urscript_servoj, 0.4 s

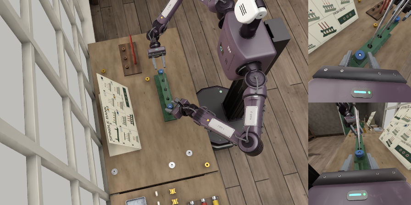R joints 74 63 -120 90 7 58 -125, 452 -151 133, 0 98 -21, 100 0 0, 44. L joints 83 72 -114 126 -19 -13 -104, 449 125 135, 45 -55 -70, -77 -64 1, 48. Torso joints 770. Base. Camera 646 771 1744, -6 -39 -92, -98 21 -2
servoj([1.2964, 1.0935, -2.0861, 1.5738, 0.1306, 1.0038, -2.1828]) # right
rq_move(153) # right
servoj([1.4433, 1.2565, -1.9842, 2.1984, -0.3231, -0.2306, -1.8091]) # left
rq_move(143) # left
set_torso([0.770])
set_base([0.000, 0.000, 0.0000])

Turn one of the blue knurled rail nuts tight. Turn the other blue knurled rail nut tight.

servoj([1.2959, 1.0928, -2.0857, 1.5725, 0.1309, 1.0042, -2.1821]) # right
servoj([1.4624, 1.3930, -1.9721, 2.2374, -0.3307, -0.0787, -1.9145]) # left
rq_move(152) # left
